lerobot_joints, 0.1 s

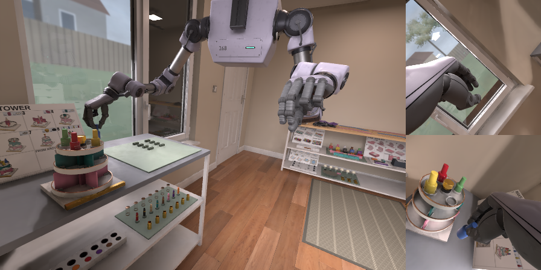R joints -18 40 110 13 -53 38, 423 -468 203, 8 -3 -100, 95 -29 8, 6, tips 15 35 124, 21 56 125, 5 56 125, -12 42 56, -28 40 51. L joints -8 17 128 30 -48 -20, 504 258 335, 56 -10 -82, -73 42 -54, 15, tips 15 -32 124, 22 -62 125, 5 -62 125, -11 -40 66, -27 -38 60. Torso joints 667. Base. Camera 935 255 390, -88 -40 -24, -43 90 8
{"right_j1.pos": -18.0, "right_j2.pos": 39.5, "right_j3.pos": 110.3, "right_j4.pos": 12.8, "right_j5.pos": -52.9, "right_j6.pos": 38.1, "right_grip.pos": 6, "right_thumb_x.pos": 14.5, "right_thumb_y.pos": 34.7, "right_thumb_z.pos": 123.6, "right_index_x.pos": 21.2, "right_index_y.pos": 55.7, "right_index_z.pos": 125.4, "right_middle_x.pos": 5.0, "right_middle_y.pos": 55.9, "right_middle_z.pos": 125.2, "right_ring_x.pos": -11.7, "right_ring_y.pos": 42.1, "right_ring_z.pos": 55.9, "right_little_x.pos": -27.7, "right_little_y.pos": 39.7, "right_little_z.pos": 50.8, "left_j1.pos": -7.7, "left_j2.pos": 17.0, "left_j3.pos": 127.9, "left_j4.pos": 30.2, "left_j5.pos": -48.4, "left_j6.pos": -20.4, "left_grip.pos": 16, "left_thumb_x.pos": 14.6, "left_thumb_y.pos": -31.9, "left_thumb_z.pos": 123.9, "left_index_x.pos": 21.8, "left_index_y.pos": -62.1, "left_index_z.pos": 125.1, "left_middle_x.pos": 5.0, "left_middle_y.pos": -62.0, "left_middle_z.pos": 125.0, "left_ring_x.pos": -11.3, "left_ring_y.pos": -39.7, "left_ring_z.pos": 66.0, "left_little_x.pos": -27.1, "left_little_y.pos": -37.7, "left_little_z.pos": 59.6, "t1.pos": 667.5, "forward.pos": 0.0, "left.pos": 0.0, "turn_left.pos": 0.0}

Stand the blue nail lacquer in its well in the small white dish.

{"right_j1.pos": -11.0, "right_j2.pos": 39.6, "right_j3.pos": 112.8, "right_j4.pos": 20.7, "right_j5.pos": -58.8, "right_j6.pos": 27.6, "right_grip.pos": 0, "right_thumb_x.pos": 18.4, "right_thumb_y.pos": 62.3, "right_thumb_z.pos": 110.9, "right_index_x.pos": 20.2, "right_index_y.pos": 40.1, "right_index_z.pos": 118.1, "right_middle_x.pos": 5.0, "right_middle_y.pos": 40.8, "right_middle_z.pos": 117.1, "right_ring_x.pos": -11.5, "right_ring_y.pos": 41.3, "right_ring_z.pos": 56.4, "right_little_x.pos": -27.3, "right_little_y.pos": 39.4, "right_little_z.pos": 51.5, "left_j1.pos": -7.7, "left_j2.pos": 17.1, "left_j3.pos": 127.9, "left_j4.pos": 30.2, "left_j5.pos": -48.3, "left_j6.pos": -20.3, "left_grip.pos": 16, "left_thumb_x.pos": 14.8, "left_thumb_y.pos": -31.8, "left_thumb_z.pos": 123.1, "left_index_x.pos": 21.4, "left_index_y.pos": -62.1, "left_index_z.pos": 125.1, "left_middle_x.pos": 5.0, "left_middle_y.pos": -61.9, "left_middle_z.pos": 124.8, "left_ring_x.pos": -11.5, "left_ring_y.pos": -39.7, "left_ring_z.pos": 66.1, "left_little_x.pos": -27.3, "left_little_y.pos": -37.7, "left_little_z.pos": 59.7, "t1.pos": 667.4, "forward.pos": 0.0, "left.pos": 0.0, "turn_left.pos": 0.0}
